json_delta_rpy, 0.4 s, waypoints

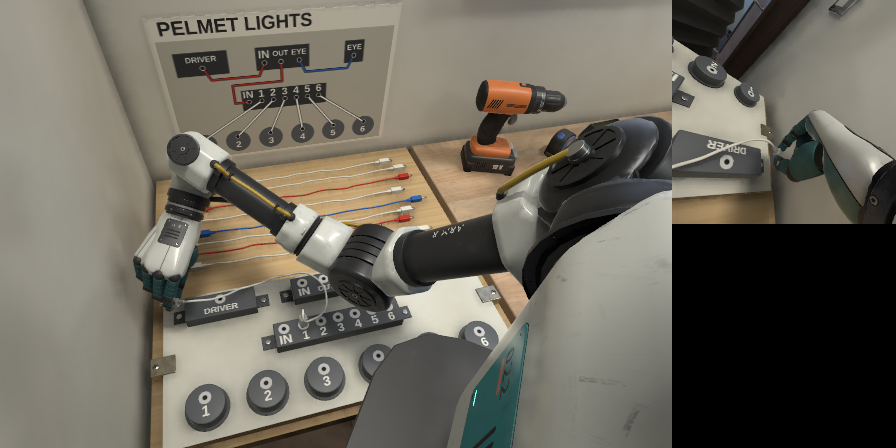R 495 -130 80, 10 32 -94, -27 92 28, 1, tips 15 35 124, 16 59 125, 6 44 67, -10 41 60, -21 40 54. Base. Camera 131 105 677, 24 -62 -74, -91 -40 4

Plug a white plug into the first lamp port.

{"arm": {"position": {"x": -47.3, "y": 39.1, "z": 4.8}, "rotation": {"roll": -0.9, "pitch": 23.1, "yaw": -13.5}, "grip": 0.00, "thumb": {"thumb_x": 0.5, "thumb_y": 5.5, "thumb_z": -1.0}, "index": {"index_x": 0.8, "index_y": -5.4, "index_z": -1.7}, "middle": {"middle_x": -0.1, "middle_y": -0.1, "middle_z": 0.3}, "ring": {"ring_x": -0.2, "ring_y": 0.3, "ring_z": -0.3}, "little": {"little_x": 0.5, "little_y": -0.1, "little_z": 0.0}}, "base": {"forward": 0.0, "left": -0.1, "turn_left": 0.0}}
